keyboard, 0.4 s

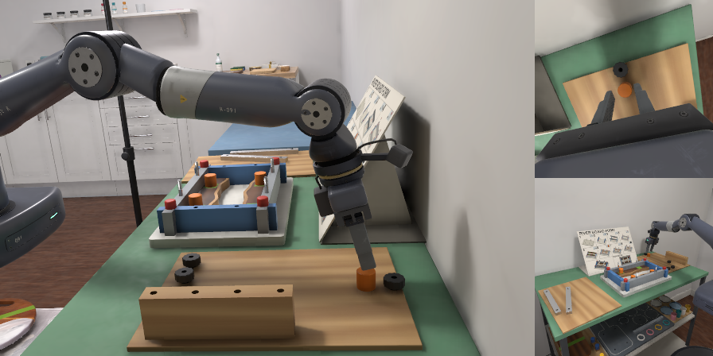R 122 315 648, 25 97 -2, -9 0 -100, 37. Base. Camera 379, -2 28 96, 100 7 0

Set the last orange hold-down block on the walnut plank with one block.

> f28
